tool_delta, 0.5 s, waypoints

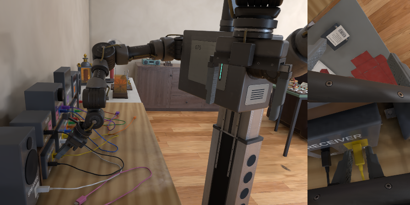R -345 486 813, -66 74 -11, -16 0 99, 25. L 171 120 412, 0 100 0, 77 0 -64, 110. Base. Camera 534, 2 29 96, 100 -6 0

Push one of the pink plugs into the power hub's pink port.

R485498446500501500500 L500500500
